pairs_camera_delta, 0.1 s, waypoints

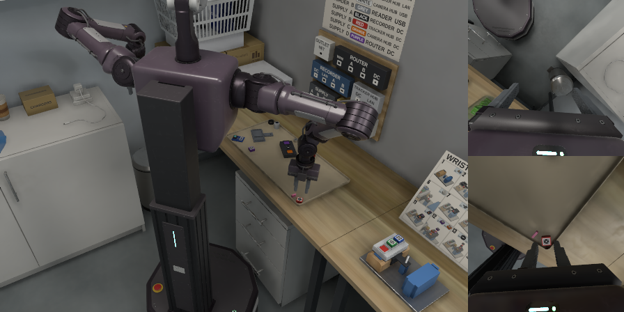R 261 127 1535, 1 79 62, 95 20 -26, 31. L -419 -284 1808, 1 79 61, -95 -20 26, 110. Base. Camera 1864, -1 -79 -62

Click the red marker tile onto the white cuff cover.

R: position x=-1 y=-1 z=+0 rotation rx=+0.0 ry=+0.3 rz=+0.1 | L: position x=+1 y=+0 z=+0 | base forward=+0 left=+0 turn_left=+0.0
